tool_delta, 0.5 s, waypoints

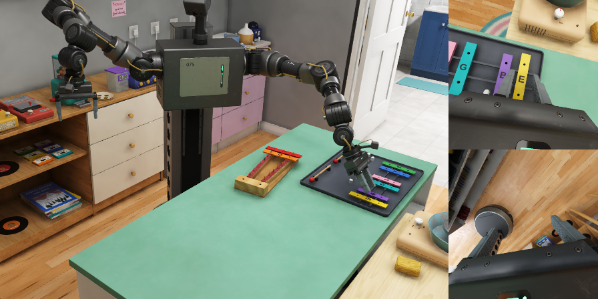R -492 662 1569, 0 100 0, -95 0 -30, 110. L 564 841 1462, 49 79 -36, -60 1 -80, 36. Base. Camera 1688, 2 44 90, 100 -5 0

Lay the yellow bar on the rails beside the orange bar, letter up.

R500500500 L472501536499501501500
